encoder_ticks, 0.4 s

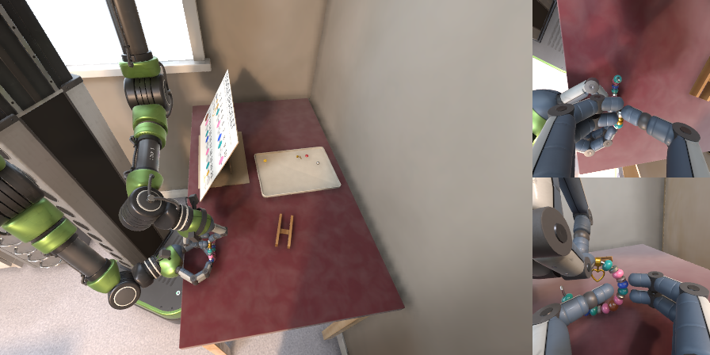R joints 12 -9 45 102 -82 -52, 404 -98 38, 91 40 -3, 40 -91 -4, 18, tips 0 -18 129, 12 17 130, -12 17 130. L joints -59 5 81 -51 -87 -92, 383 -63 76, 13 15 -98, 88 44 18, 0, tips 0 9 129, 12 -6 129, -12 -10 131. Torso joints 755. Base. Camera 625 -303 732, -20 61 -77, 94 35 2
2183,1946,2562,3206,1118,1462,18,0,-18,129,12,17,130,-12,17,130,1381,2100,2971,1472,1063,996,0,0,9,129,12,-6,129,-12,-10,131,755,0,0,2048

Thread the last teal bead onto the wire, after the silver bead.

2182,1949,2557,3208,1118,1459,18,0,-17,129,12,17,130,-12,17,130,1381,2100,2969,1472,1063,996,0,0,7,129,12,-6,129,-12,-4,127,755,0,0,2048
